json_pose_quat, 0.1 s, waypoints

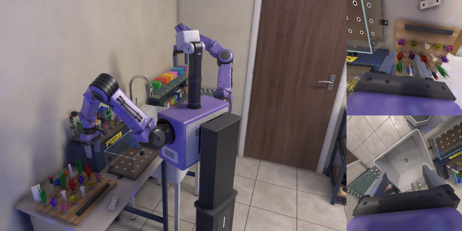R 473 -347 538, 0 0 -100, 0 100 0, 94. L 429 356 197, 0 0 -100, -32 95 0, 50. Base. Camera -699 858 929, 66 -63 -41, -70 -72 -1
{"right": {"position": [0.473, -0.347, 0.538], "rotation": [0.000, 0.000, 1.000, 0.000], "gripper": 0.094}, "left": {"position": [0.429, 0.356, 0.197], "rotation": [0.000, 0.161, -0.987, 0.000], "gripper": 0.050}, "base": [0.000, 0.000, 0.000]}

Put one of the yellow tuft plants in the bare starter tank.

{"right": {"position": [0.474, -0.348, 0.537]}, "left": {"position": [0.416, 0.401, 0.119], "rotation": [0.001, 0.191, -0.982, 0.000]}}
